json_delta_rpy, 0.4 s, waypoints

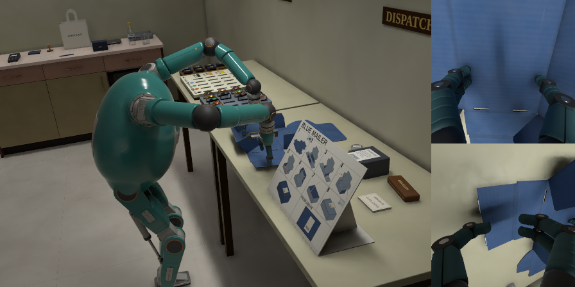R 501 -259 53, 4 34 -94, 0 94 34, 41, tips 0 -27 129, 12 31 131, -12 31 131. L 527 37 19, 1 -11 -99, -100 1 -1, 111, tips 0 65 145, 12 -63 147, -12 -64 146. Base. Camera 136 -1888 879, 9 91 -41, 99 -13 -9

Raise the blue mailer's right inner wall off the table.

{"right": {"position": {"x": 2.1, "y": -5.5, "z": -49.5}, "rotation": {"roll": -14.1, "pitch": 0.2, "yaw": -0.4}, "grip": 0.36, "thumb": {"thumb_x": 0.0, "thumb_y": -5.0, "thumb_z": 1.0}, "index": {"index_x": 0.0, "index_y": 0.1, "index_z": -0.1}, "middle": {"middle_x": 0.0, "middle_y": -0.4, "middle_z": -0.1}}, "left": {"position": {"x": -1.9, "y": 1.2, "z": -11.5}, "rotation": {"roll": -0.1, "pitch": 1.0, "yaw": -0.1}, "grip": 0.76, "thumb": {"thumb_x": 0.0, "thumb_y": -10.1, "thumb_z": 3.0}, "index": {"index_x": 0.0, "index_y": -0.3, "index_z": -0.1}, "middle": {"middle_x": 0.0, "middle_y": 13.9, "middle_z": 3.1}}, "base": {"forward": 0.1, "left": -0.2, "turn_left": 0.0}}
